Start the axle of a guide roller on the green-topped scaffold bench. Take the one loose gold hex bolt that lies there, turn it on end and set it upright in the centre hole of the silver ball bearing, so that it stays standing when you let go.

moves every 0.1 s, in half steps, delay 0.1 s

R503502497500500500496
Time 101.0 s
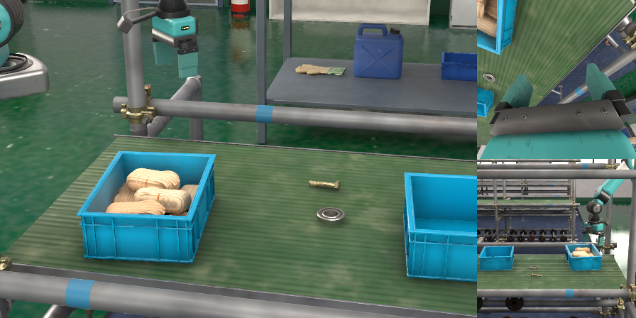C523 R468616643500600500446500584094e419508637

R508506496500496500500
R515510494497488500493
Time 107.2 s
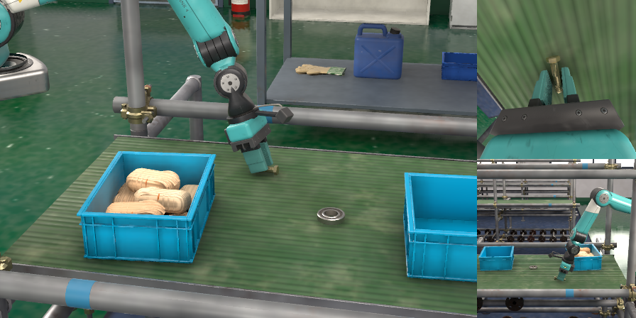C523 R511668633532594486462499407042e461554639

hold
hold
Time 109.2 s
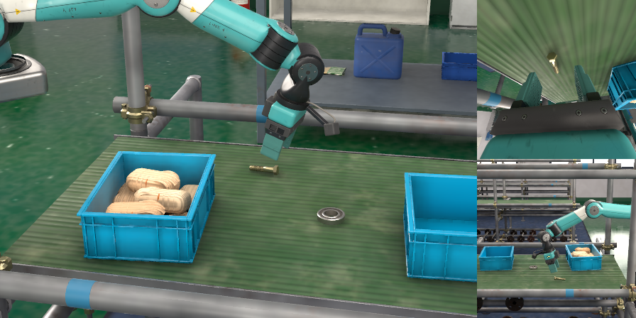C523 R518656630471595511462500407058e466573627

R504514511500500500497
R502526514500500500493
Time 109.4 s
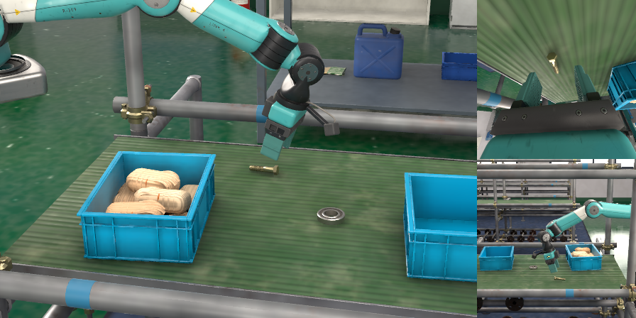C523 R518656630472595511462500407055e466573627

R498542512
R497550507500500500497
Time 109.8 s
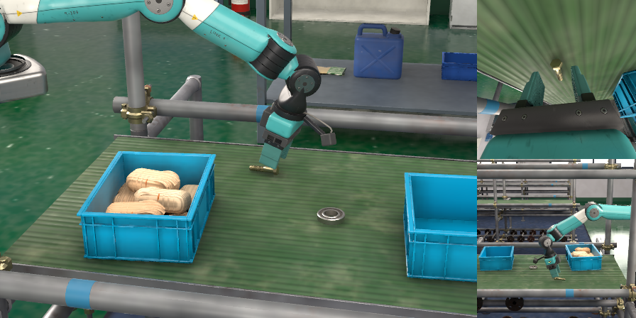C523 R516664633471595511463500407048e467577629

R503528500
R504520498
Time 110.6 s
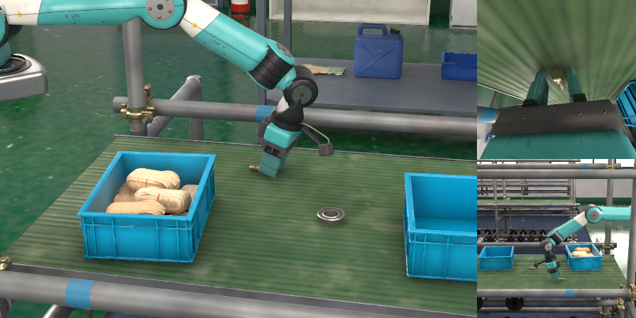C523 R516668633472595511462500407020e467579629

hold
hold
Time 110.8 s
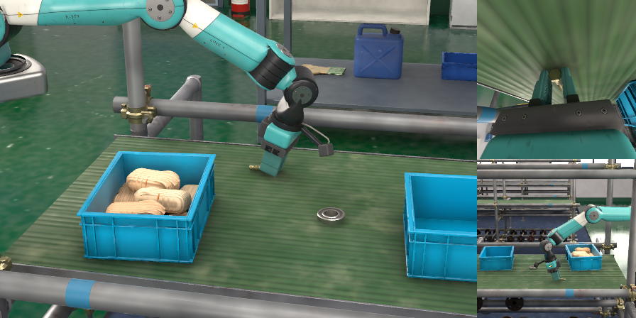C523 R516668633471595512462500407020e467580628

hold
R506494499
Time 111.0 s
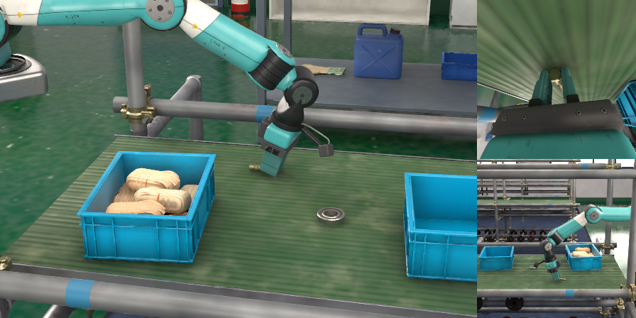C523 R516668633471595512462500407020e467580628

R507480498498500499500
R514462488493504492500
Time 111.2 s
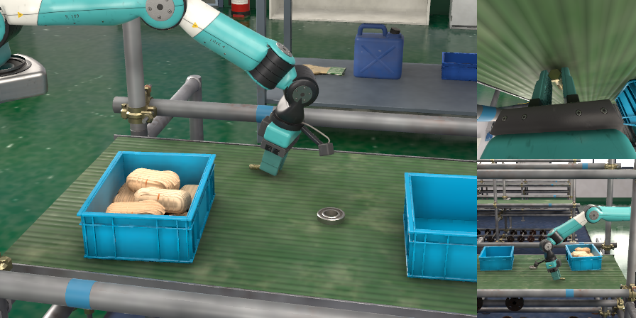C523 R516666633472595511462500407020e467577628

R524450476488510483500
R535452459481514469500
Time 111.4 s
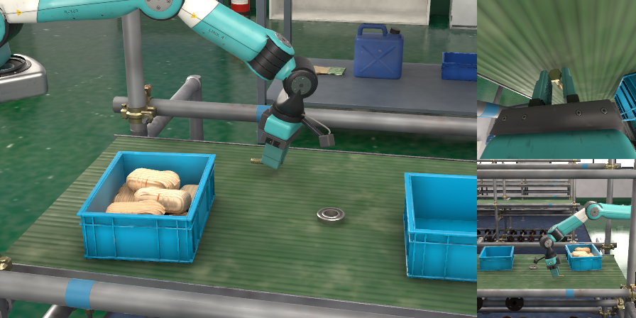C523 R518660630478597509459499409020e466571629

R544460443473516460500
R547472432467516455500
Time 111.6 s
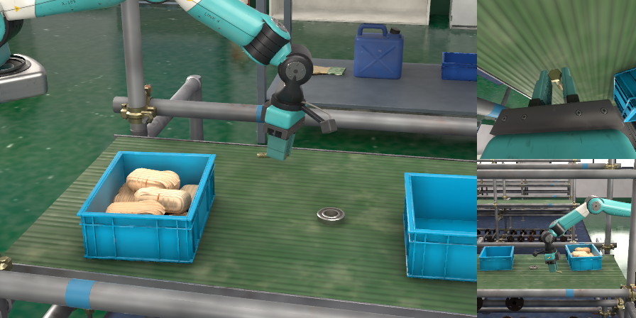C523 R522656625492600501454497411020e464563630

R548476431465516454500
R545480431462516454500
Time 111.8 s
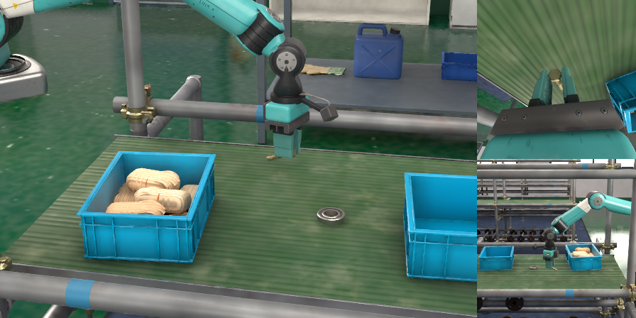C523 R526653617508599488448494415020e463558631

R544480433462514454500
R540480434462514454500
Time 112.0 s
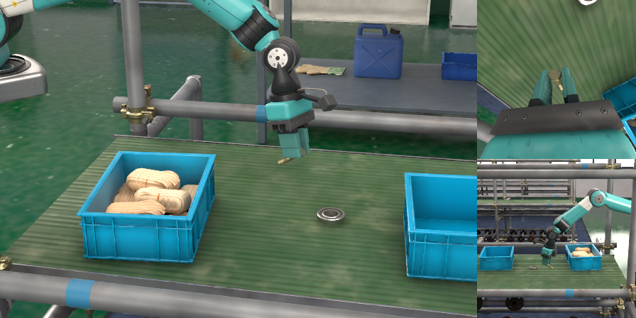C523 R530650610523594474442492419020e462556632

R539480432464514453500
R537484432465512454500
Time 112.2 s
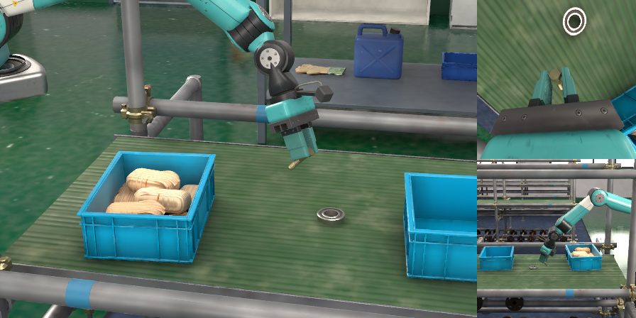C523 R534648603536585461437491423020e462555633

R535490431464512453500
R534500432465510454500
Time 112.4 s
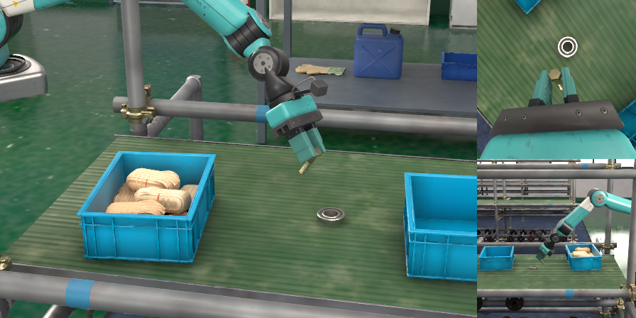C523 R537646595547572449432493427020e463558633

R531514433465510454500
R526526439470508458500
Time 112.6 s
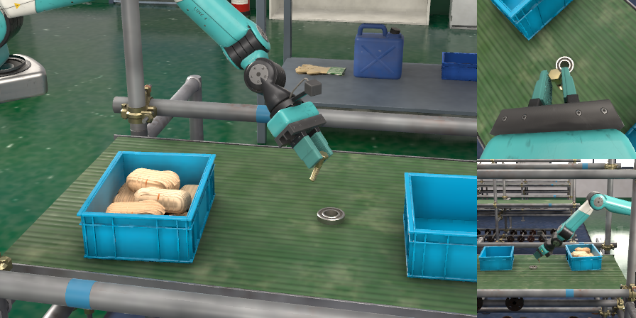C523 R540646588555557439428495430020e465564632

R519534454476504466500
R512532469483502476500
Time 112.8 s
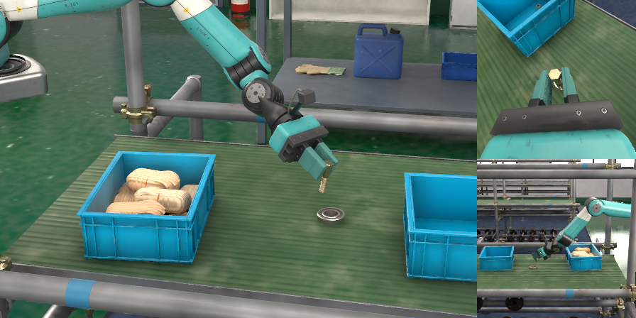C523 R541649583560544434427498432020e467573632

R508528481490502484500
hold
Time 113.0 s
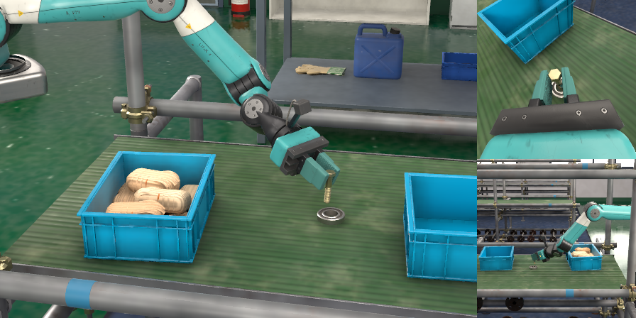C523 R542651581562538432426500432020e467578631

hold
hold
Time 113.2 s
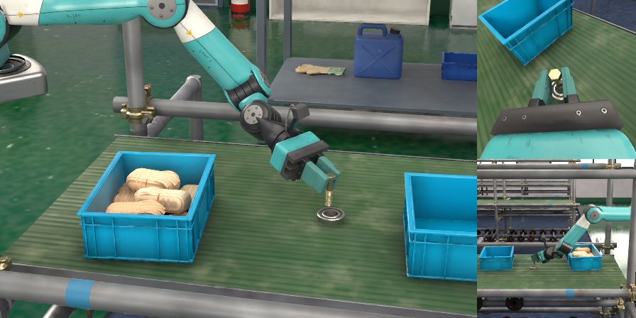C523 R542652581563537431426500433020e468579631

R504506501
hold
R507512498501500498500
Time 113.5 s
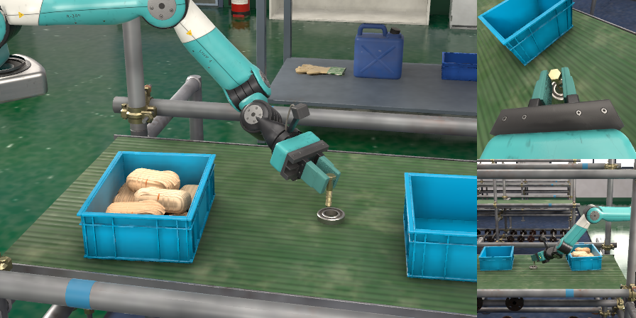C523 R542652581563537431426500433020e468579632

R510520498503500497500
R510528498503500497500
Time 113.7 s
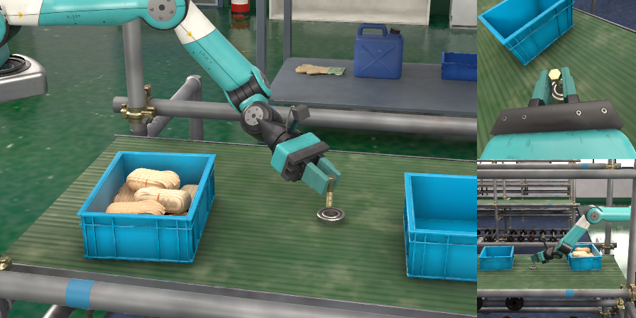C523 R543653580563537432426502433020e468581631

R506530499
R504526501501500498500
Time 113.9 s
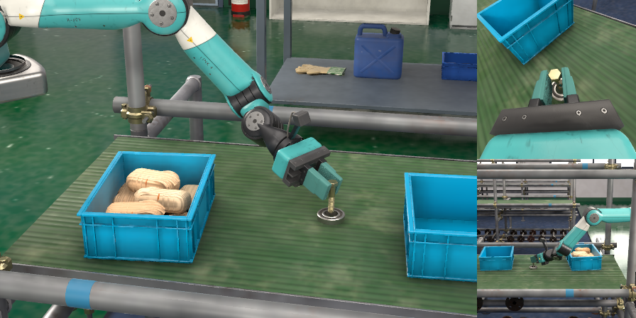C523 R543656580563537432426503433020e468584631

R504520501
R504516501
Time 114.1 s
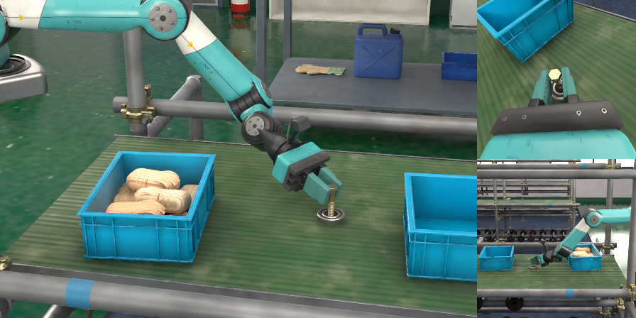C523 R543658580564536432426503433020e468585631

R503512500
hold
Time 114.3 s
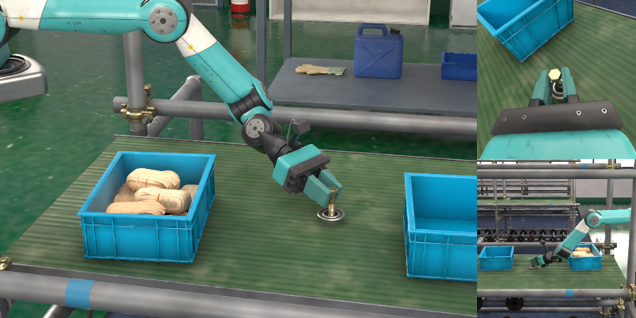C523 R543658580564536432426503433020e468586631

hold
R503508500502500501532
hold
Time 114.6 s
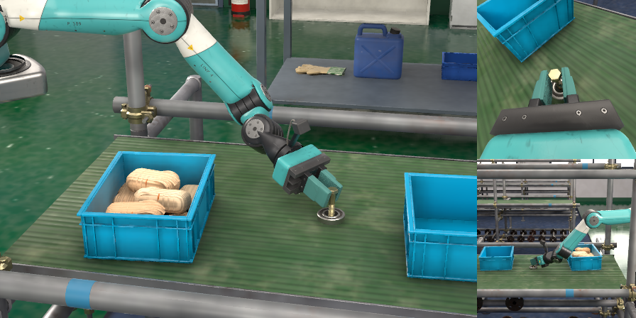C523 R543658580564536432426503433020e468586631

hold
hold
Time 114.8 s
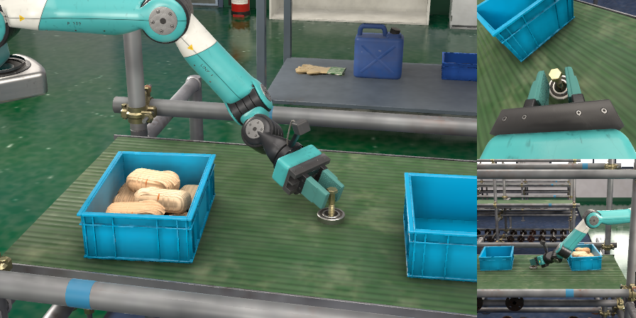C523 R543659580564537432426504433051e468586631

hold
hold
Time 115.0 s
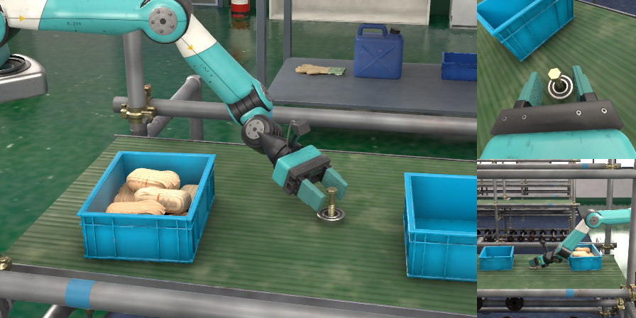C523 R543659580564537432426504433052e468586631

R502498504499500502510
R495488509
